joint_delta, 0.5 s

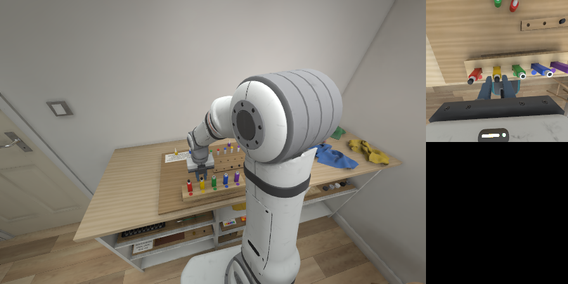R joints -15 7 127 0 45 14, 430 100 142, 1 0 -100, 3 -100 0, 22. Torso joints 494. Base. Camera 8 133 678, 77 -16 -62, -20 -98 0

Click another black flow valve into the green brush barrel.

R596547419503537484500 B500500500
